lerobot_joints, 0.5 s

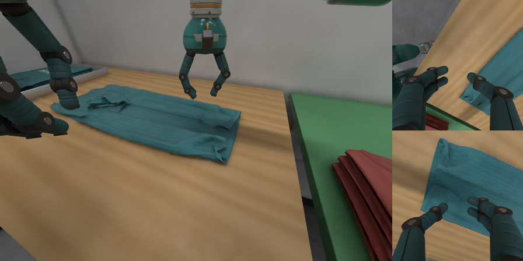R joints 68 45 -50 89 74 -100 -19, 502 -180 118, 1 -1 -100, 33 95 0, 36, tips 0 -27 146, 12 26 147, -12 26 146. L joints 85 43 -63 114 -91 96 78, 369 59 183, 1 -1 -100, 99 -17 1, 36, tips 0 27 146, 12 -26 147, -12 -26 147. Torso joints 487. Base. Head -22 38. Camera 188 -32 257, 73 -30 -61, -38 -93 0
{"right_j1.pos": 68.3, "right_j2.pos": 45.2, "right_j3.pos": -50.1, "right_j4.pos": 88.9, "right_j5.pos": 73.5, "right_j6.pos": -99.7, "right_j7.pos": -19.5, "right_grip.pos": 28, "right_thumb_x.pos": 0.0, "right_thumb_y.pos": -27.1, "right_thumb_z.pos": 145.6, "right_index_x.pos": 11.5, "right_index_y.pos": 26.0, "right_index_z.pos": 146.6, "right_middle_x.pos": -11.5, "right_middle_y.pos": 25.8, "right_middle_z.pos": 146.2, "left_j1.pos": 84.8, "left_j2.pos": 43.3, "left_j3.pos": -63.4, "left_j4.pos": 114.2, "left_j5.pos": -90.9, "left_j6.pos": 96.4, "left_j7.pos": 77.7, "left_grip.pos": 28, "left_thumb_x.pos": 0.0, "left_thumb_y.pos": 26.9, "left_thumb_z.pos": 145.7, "left_index_x.pos": 11.5, "left_index_y.pos": -25.6, "left_index_z.pos": 146.7, "left_middle_x.pos": -11.5, "left_middle_y.pos": -26.0, "left_middle_z.pos": 146.8, "t1.pos": 487.3, "forward.pos": 0.0, "left.pos": 0.0, "turn_left.pos": 0.0, "pan.pos": -22.1, "tilt.pos": 37.9}

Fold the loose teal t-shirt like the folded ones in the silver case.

{"right_j1.pos": 64.9, "right_j2.pos": 49.2, "right_j3.pos": -48.3, "right_j4.pos": 88.2, "right_j5.pos": 73.2, "right_j6.pos": -98.3, "right_j7.pos": -15.7, "right_grip.pos": 28, "right_thumb_x.pos": 0.0, "right_thumb_y.pos": -26.9, "right_thumb_z.pos": 145.6, "right_index_x.pos": 11.5, "right_index_y.pos": 25.8, "right_index_z.pos": 146.6, "right_middle_x.pos": -11.5, "right_middle_y.pos": 25.6, "right_middle_z.pos": 146.3, "left_j1.pos": 87.0, "left_j2.pos": 30.6, "left_j3.pos": -66.2, "left_j4.pos": 105.0, "left_j5.pos": -95.8, "left_j6.pos": 94.1, "left_j7.pos": 100.4, "left_grip.pos": 28, "left_thumb_x.pos": 0.0, "left_thumb_y.pos": 27.0, "left_thumb_z.pos": 145.6, "left_index_x.pos": 11.5, "left_index_y.pos": -25.7, "left_index_z.pos": 146.6, "left_middle_x.pos": -11.5, "left_middle_y.pos": -26.1, "left_middle_z.pos": 146.7, "t1.pos": 487.3, "forward.pos": 0.1, "left.pos": 0.2, "turn_left.pos": 0.0, "pan.pos": -22.0, "tilt.pos": 37.9}
